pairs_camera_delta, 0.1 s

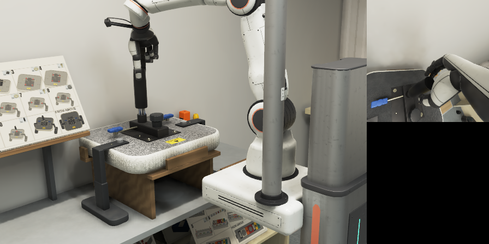R -171 -189 1671, 3 96 27, -4 -27 96, 67, tips 22 22 177, 34 110 178, 9 110 178, -14 57 94, -30 55 85. Base. Camera 748, -3 -96 -27

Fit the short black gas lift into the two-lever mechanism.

position x=+0 y=-29 z=-9 rotation rx=-0.1 ry=+0.0 rz=+0.0 grip=+1 thumb thumb_x=+0 thumb_y=+0 thumb_z=+0 index index_x=+0 index_y=+1 index_z=+0 middle middle_x=+0 middle_y=+1 middle_z=+0 ring ring_x=+0 ring_y=+0 ring_z=+0 little little_x=+0 little_y=+0 little_z=+0 | base forward=+0 left=+0 turn_left=+0.0
